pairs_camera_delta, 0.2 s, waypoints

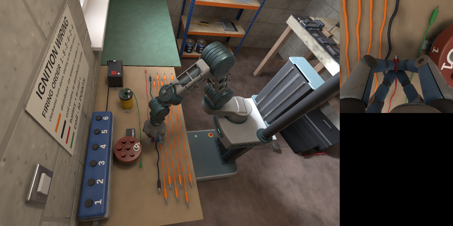R -91 132 904, -18 59 79, -88 -45 14, 12, tips 0 -18 156, 17 0 156, 0 13 157, -13 0 157. Base. Camera 1715, 14 -54 -83

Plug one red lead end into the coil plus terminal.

position x=+14 y=-42 z=-22 rotation rx=-1.4 ry=-10.5 rz=-9.7 grip=-12 thumb thumb_x=+0 thumb_y=+3 thumb_z=-1 index index_x=-5 index_y=+0 index_z=-2 middle middle_x=+0 middle_y=-7 middle_z=-3 ring ring_x=+6 ring_y=+0 ring_z=-3 | base forward=+0 left=+0 turn_left=+0.0
